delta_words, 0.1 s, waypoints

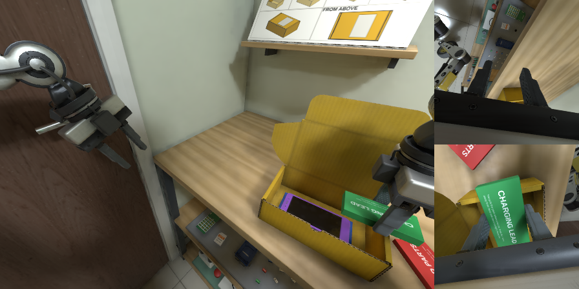R 303 286 192, 1 100 -1, -56 0 -83, 53. L -192 239 314, 38 91 15, 46 -32 83, 44. Base. Head 0 34. Camera 1197, 0 56 83, 100 0 0

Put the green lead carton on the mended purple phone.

R left 38 down 3 away 34 ccw 1 close 5 L right 0 tipaway 0 open 1 B500500500 E503501
